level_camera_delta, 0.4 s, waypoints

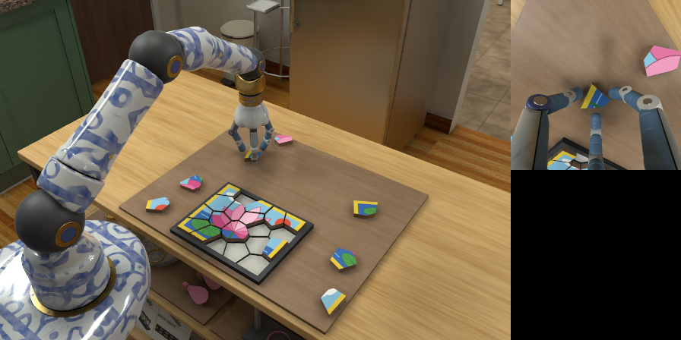R -19 793 1081, 1 100 0, 91 -1 -42, 46, tips 0 -31 147, 26 15 147, -27 15 147. Base. Camera 828, -1 62 78, 100 2 0

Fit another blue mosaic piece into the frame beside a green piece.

R500509500500500500484t500508500i492495500m508495500
